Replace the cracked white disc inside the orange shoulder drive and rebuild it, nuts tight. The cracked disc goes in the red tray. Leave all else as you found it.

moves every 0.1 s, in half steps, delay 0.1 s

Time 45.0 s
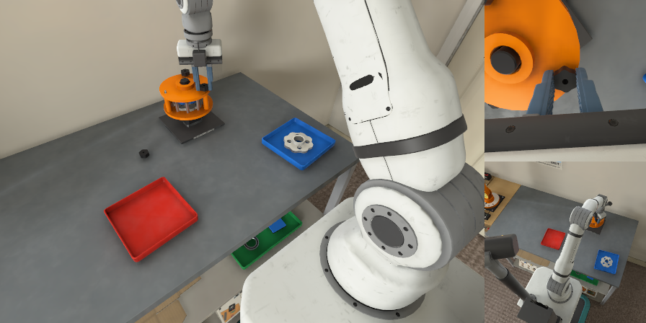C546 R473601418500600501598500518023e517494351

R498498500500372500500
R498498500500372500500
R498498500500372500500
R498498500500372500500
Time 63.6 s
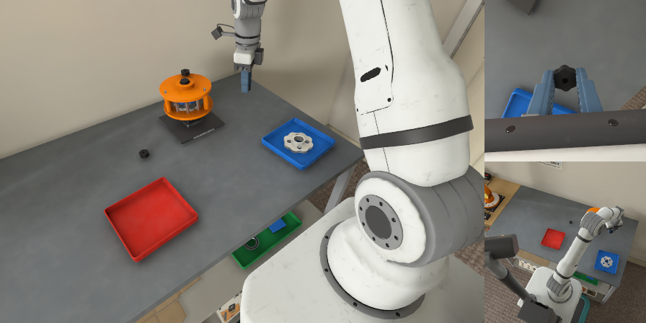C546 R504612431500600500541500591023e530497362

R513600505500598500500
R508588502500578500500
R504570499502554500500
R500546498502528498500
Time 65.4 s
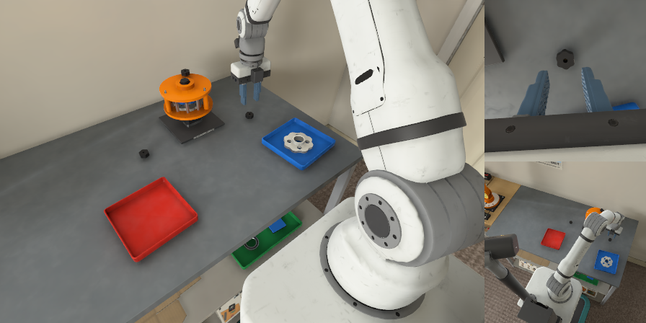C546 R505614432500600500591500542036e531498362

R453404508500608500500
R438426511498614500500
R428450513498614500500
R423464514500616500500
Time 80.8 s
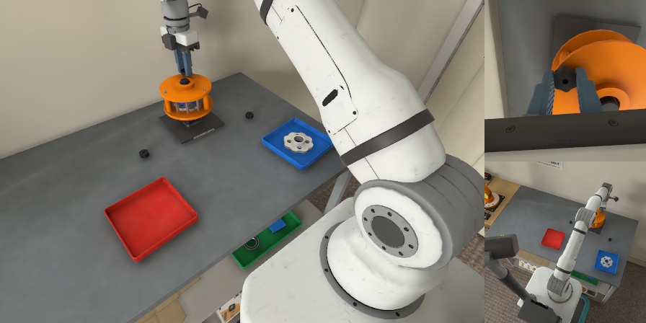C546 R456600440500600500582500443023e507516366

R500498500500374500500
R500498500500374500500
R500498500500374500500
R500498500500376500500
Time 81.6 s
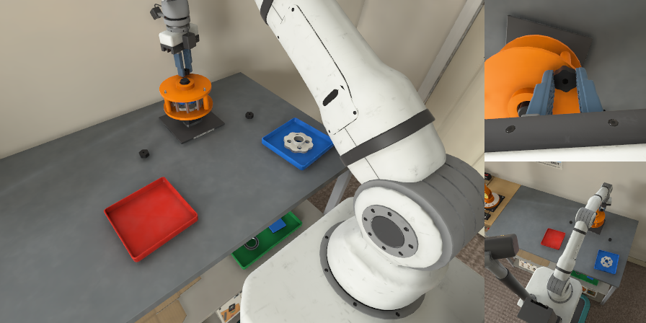C546 R456600440500600500534500594023e507516366

R500498500500374500500
R500498500500376500500
R500498500500376500500
R500498500500376500500
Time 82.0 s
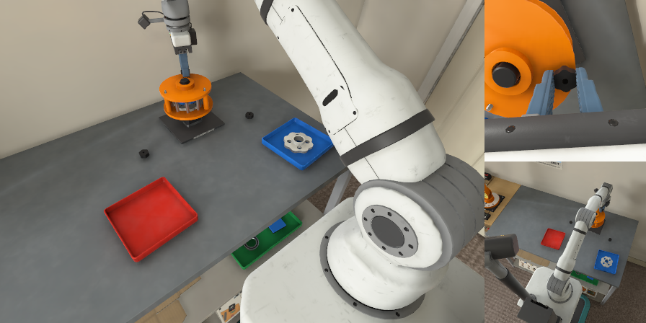C546 R456600440500600500450500587023e507516366

R500498500500374500500
R500498500500374500500
R500498500500376500500
R500498500500376500500
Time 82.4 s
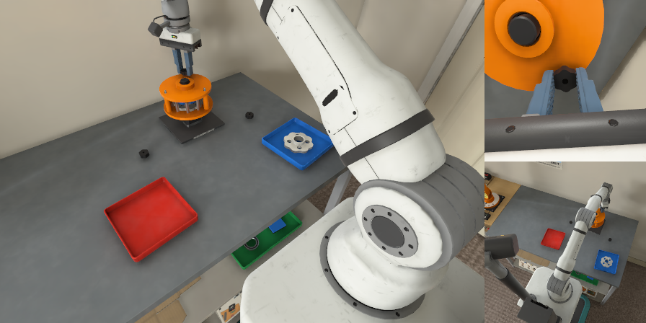C546 R456600440500600500402500519023e507516366

R500498500500384500510
R500498500500430500509
R500498500500488500500
R500500500500552500500
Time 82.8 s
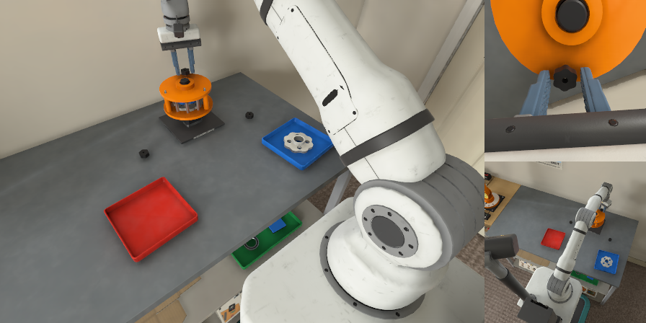C546 R456600440500600500405500470033e507516366

R500500500500594500500
R500500498500616500500
R500500498500618500500
R500500500500618500500
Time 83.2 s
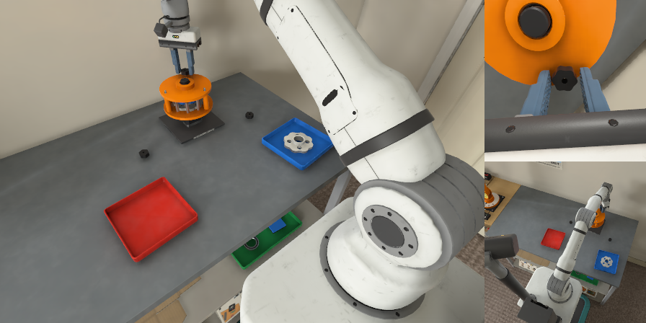C546 R456600440500600500405500530032e507516366

R500500500500620500500
R502500500500620500500
R502498498500620500500
R500498500500620500500
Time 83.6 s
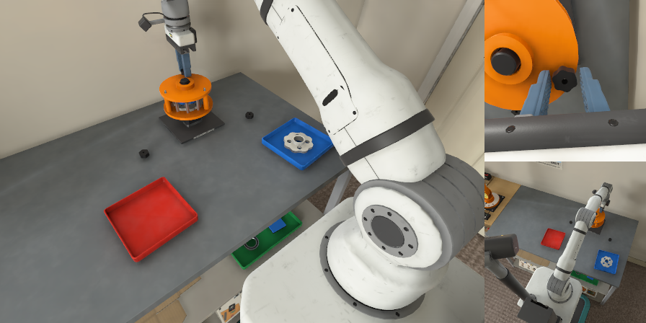C546 R456600440500600500466500594032e507516366

R500500500500620500500
R500500500500618500500
R500500498500618500500
R500498500500618500500
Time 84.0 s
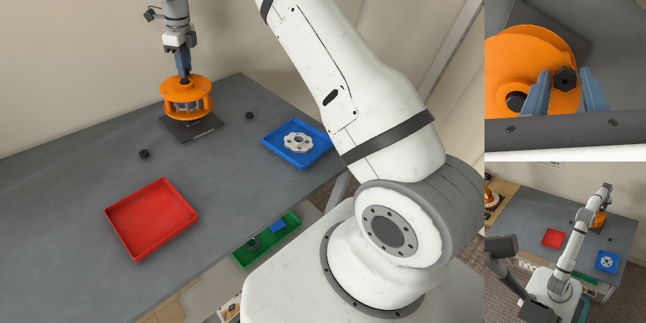C546 R456600440500600501546499589032e507516366

R500500500498620500500
R500500500498620500500
R500500500500620500500
R500498500502618500500
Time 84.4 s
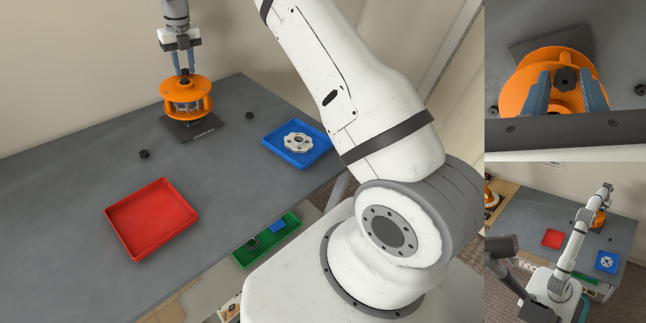C546 R456600440500600500596500526032e506516366

R500498498500618500500
R500500498500620500500
R500500500500612500500
R500500500500574500500
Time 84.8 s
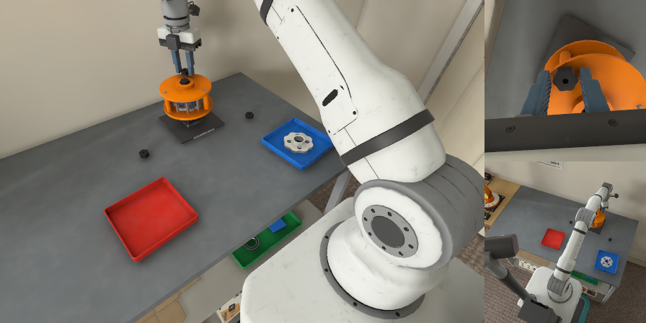C546 R456600440500600500586500448032e507516366

hold
R500500500500506500500
hold
hold
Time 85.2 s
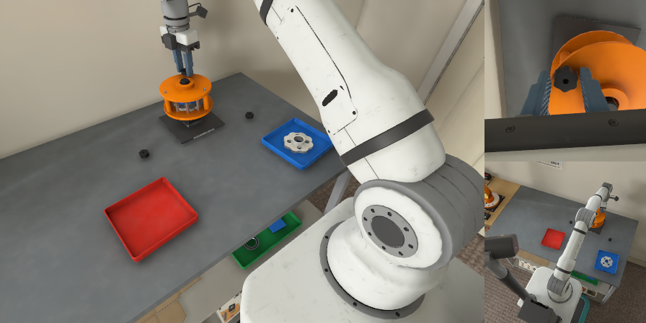C546 R456600440500600500578500437032e507516366

R500498500500492500468
R500498500500478500500
R500500500500438500500
R502500498500400500500
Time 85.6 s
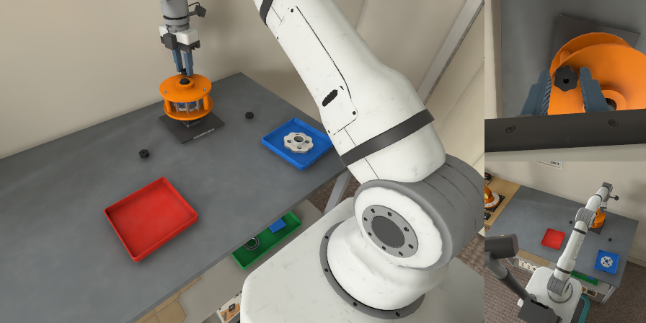C546 R456600440500600500588500452027e506516366

R500500500500378500500
R500500500500374502500
R500500500500372502500
R500500500500372500500
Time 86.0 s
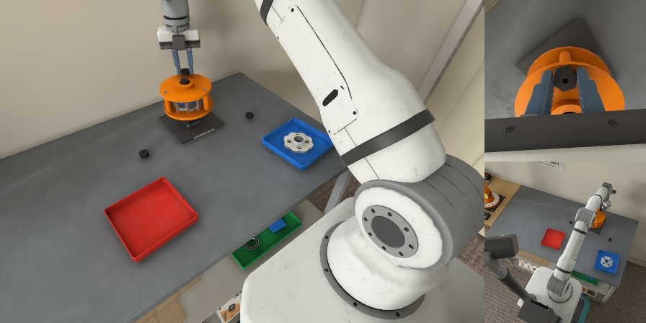C546 R456600440500600500594500535026e507516366

R500500500500374500500
R500500500500374500500
R500500500500374500500
R500500500500372500500
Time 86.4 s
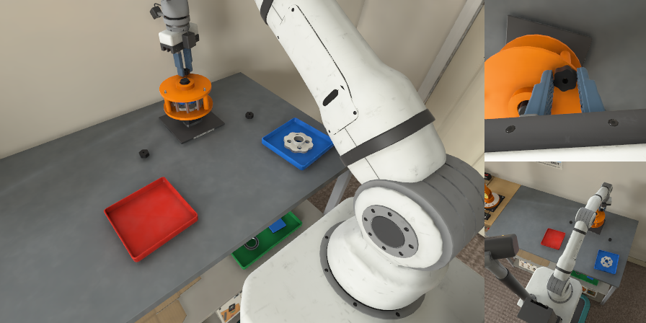C546 R456600440500600500544500590026e507516366

R500500500500372500500
R500500500500372500500
R500500500500374500500
R500500500500374500500
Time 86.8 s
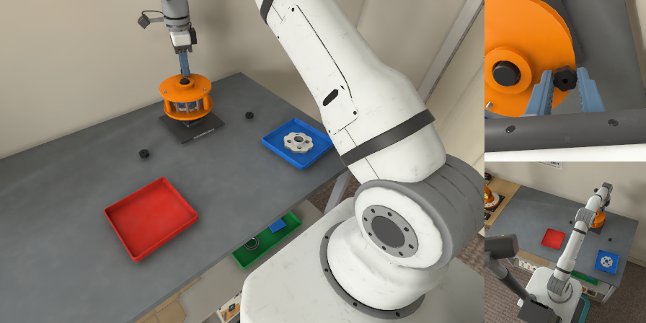C546 R456600440500600500458500591026e507516366

R500498500500374500500
R500494500500380500500
R500494500500422500500
R500496500500466500500
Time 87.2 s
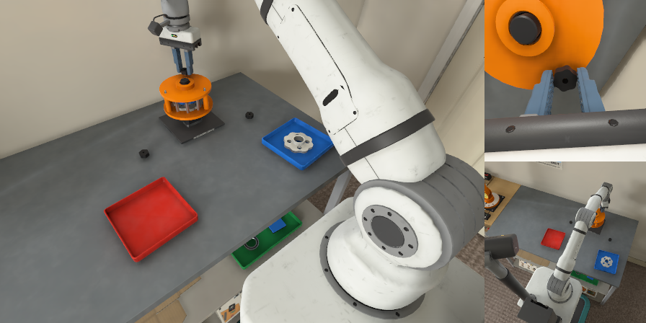C546 R456599440500600500405500530026e507516366

R500500500
hold
hold
R500480500
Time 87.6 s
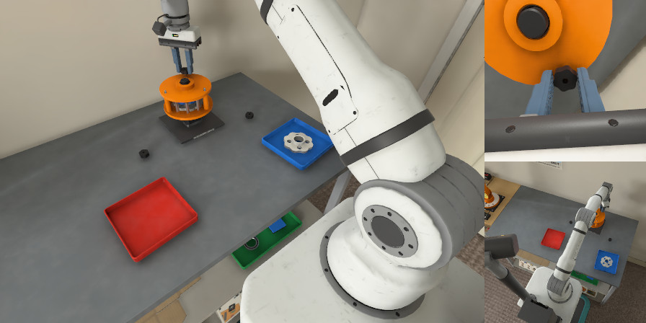C546 R456599440500600500403500524026e507516366

R502462500
R505450503500504500500
R514456509500508500500
R535468528500518500500
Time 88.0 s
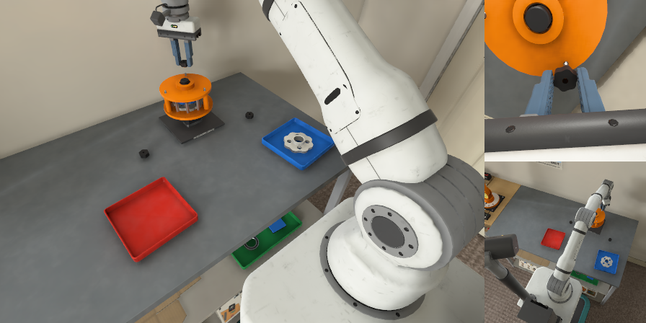C546 R457591441500600500404500527026e508514365

R558484545500530500500
R583506563500546500500
R593526571500560500500
R590554568500568500500
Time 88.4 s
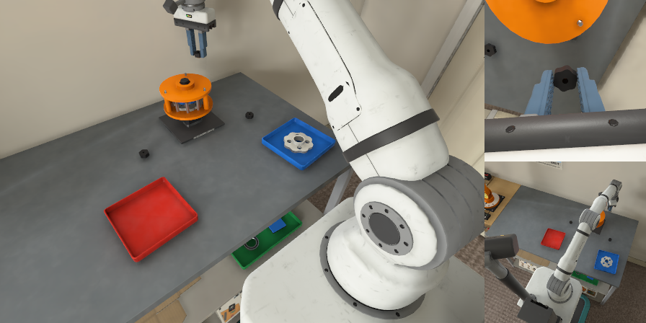C546 R471591452500600500415500553026e515517371

R579580560500572500500
R560606546500572498500
R544618534500572498500
R526622520500564500500
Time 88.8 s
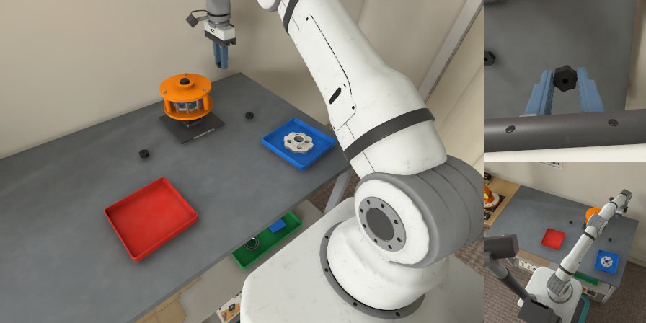C546 R484611462500600500451500587026e519528380

R516614512502554500500
R509594504502538500500
R504572501500524500500
R500546500500512500500
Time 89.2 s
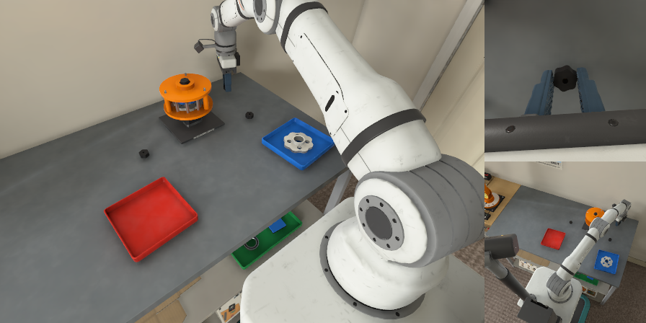C546 R486629464500600500477500597026e519536383

R500528500500504500510
R500512500
hold
hold
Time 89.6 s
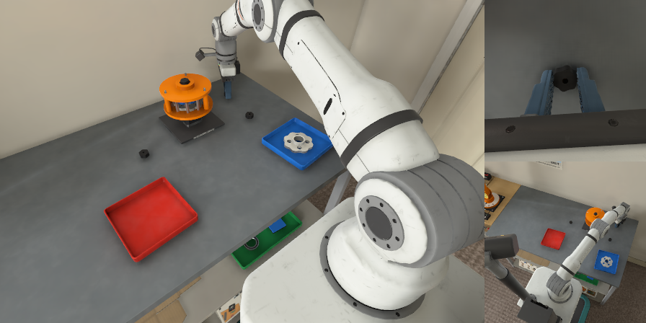C546 R486634464500600500481500598026e519540384

hold
hold
hold
hold
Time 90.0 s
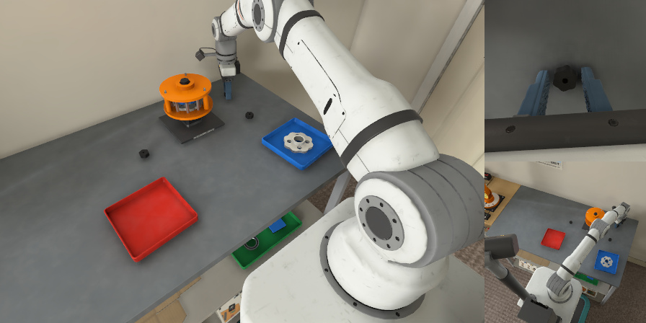C546 R486634464500600500480500598036e519540384

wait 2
R500476500500506500500
R498446500500516500532
R497408495500536500500
R494384489500554500500
R488364481500574500500
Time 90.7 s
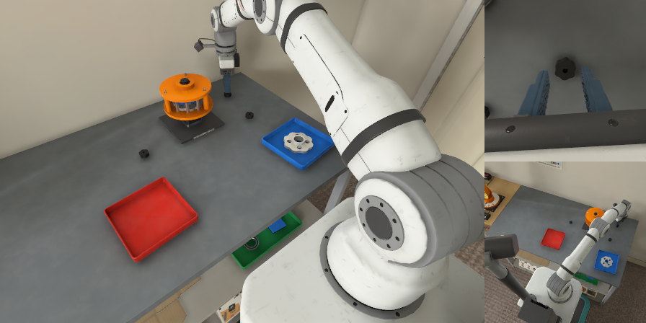C546 R486622463500600500497500600043e520531381

R478360469500588500500
R462372449500596500500
R448392427498598500500
R431428403498598500500
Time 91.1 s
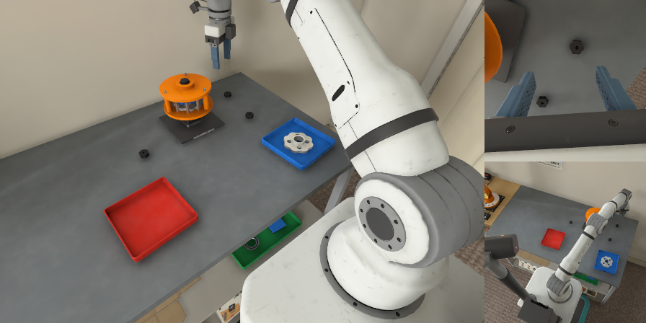C546 R482598458500600501547499588068e519518374

R421464391498596500500
R418494386500586500500
R423506391500574500500
R441518414498556500500
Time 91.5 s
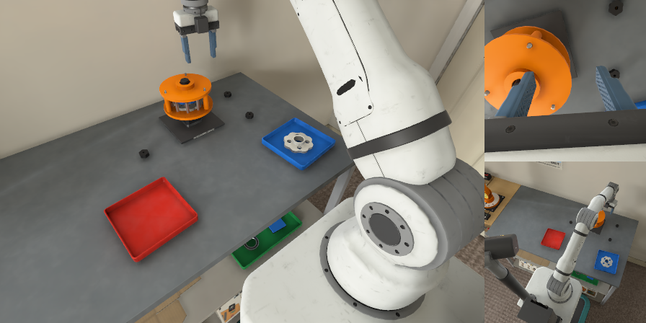C546 R465589434500600501593500536068e513502358

R459524442498536500500
R481520473498518500500
hold
hold
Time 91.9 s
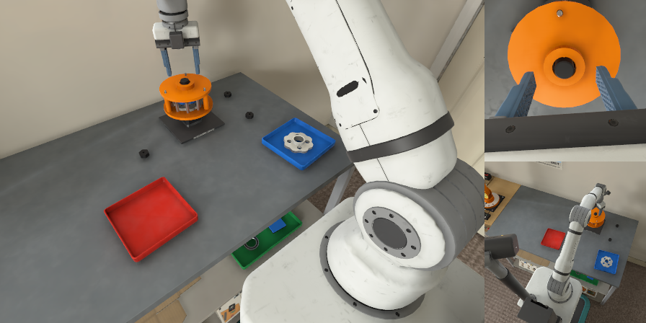C546 R458593424501600500599499514068e510501354

R502500500500500502500
hold
R500500500
R500508500
